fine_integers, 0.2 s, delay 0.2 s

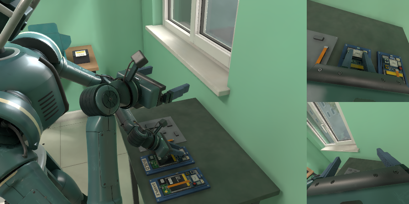R 436 -111 470, 78 60 -16, 59 -80 -12, 110. L 536 77 39, 80 10 -59, 13 -99 0, 30. Base. Camera 299 -669 757, 15 84 -53, 98 -20 -3
43588,-11100,47011,-20064,-5552,-16351,11000,53571,7653,3918,-27421,-1753,-13988,2951,0,0,0

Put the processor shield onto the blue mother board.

43577,-11091,47011,-20058,-5556,-16350,11000,53623,7493,3412,-27403,-1745,-14028,2557,1,1,0
